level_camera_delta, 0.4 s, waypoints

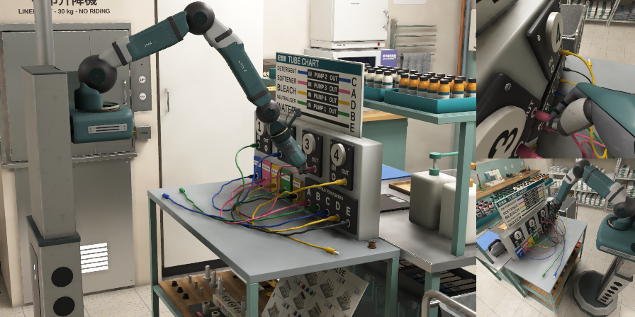R 212 528 2166, 33 68 66, 34 57 -75, 0, tips 15 39 124, 16 56 125, 7 45 63. Camera 707, 0 22 98, 100 0 0

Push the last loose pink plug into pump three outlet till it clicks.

R515496511500499499501t505535481i507466480m500500500
